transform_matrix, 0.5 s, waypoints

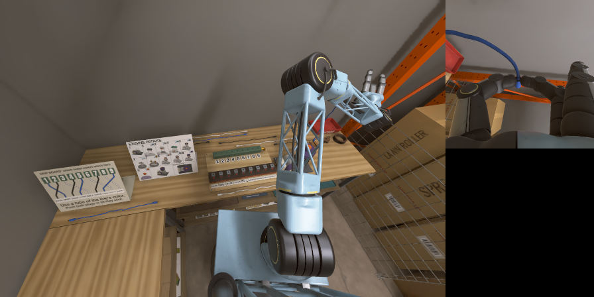R 808 -533 525, 94 -33 -10, 9 -3 100, 6, tips 0 -18 158, 30 106 172, 0 11 160, -30 95 176. Base. Head 3 53. Camera 14 207 1004, 60 3 -80, 5 -100 0
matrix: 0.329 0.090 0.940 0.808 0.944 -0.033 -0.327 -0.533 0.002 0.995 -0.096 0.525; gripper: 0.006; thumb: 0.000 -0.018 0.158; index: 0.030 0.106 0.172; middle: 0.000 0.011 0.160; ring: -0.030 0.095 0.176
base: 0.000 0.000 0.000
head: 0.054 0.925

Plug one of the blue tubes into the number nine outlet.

matrix: 0.330 0.090 0.940 0.808 0.944 -0.025 -0.329 -0.533 -0.006 0.996 -0.093 0.525; gripper: 0.000; thumb: 0.000 -0.003 0.147; index: 0.030 0.108 0.171; middle: 0.000 -0.013 0.144
base: 0.000 0.000 -0.001
